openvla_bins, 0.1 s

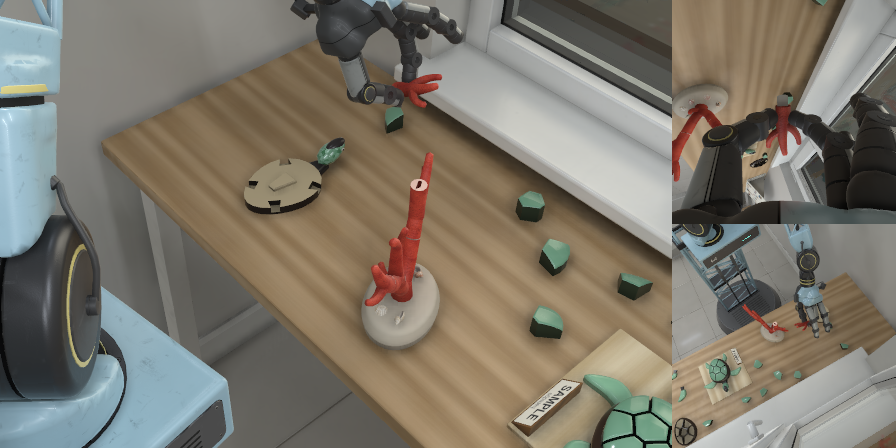R 86 -192 1194, 49 54 68, 54 -81 25, 12, tips 0 -20 175, 30 95 177, 0 15 177, -30 94 176. Base. Camera 945, 1 -71 -71

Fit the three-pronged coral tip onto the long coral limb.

129 130 119 121 136 119 0 128 128 128 128 128 128 128 128 128 128 128 128 128 128 128
